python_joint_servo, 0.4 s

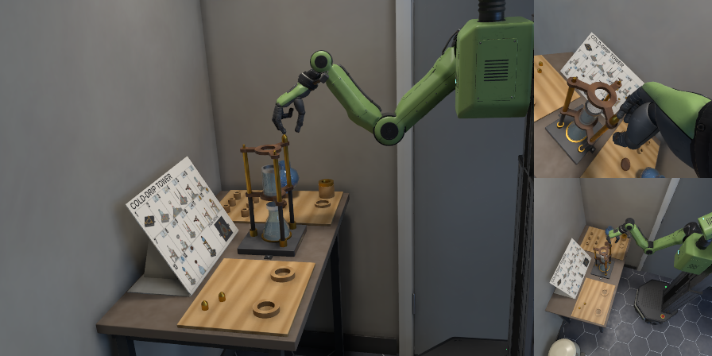R joints 42 -9 102 -107 -11, 605 -79 341, 2 1 -100, 97 25 2, 26, tips 15 26 124, 24 67 126, 6 67 125, -10 40 66. Torso joints 741. Base. Camera 245 1615 780, 24 -91 -32, -97 -23 -8
arm.servo_j([0.726, -0.157, 1.781, -1.860, -0.188])
arm.gripper.move(0.026)
arm.move_thumb(0.015, 0.026, 0.124)
arm.move_index(0.024, 0.067, 0.126)
arm.move_middle(0.006, 0.067, 0.125)
arm.move_ring(-0.010, 0.040, 0.066)
torso.move(0.741)
base.move(0.000, 0.000, 0.000)

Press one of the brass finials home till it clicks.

arm.servo_j([0.756, -0.169, 1.723, -1.847, -0.201])
arm.gripper.move(0.027)
arm.move_thumb(0.014, 0.026, 0.124)
arm.move_index(0.024, 0.069, 0.126)
arm.move_middle(0.006, 0.068, 0.125)
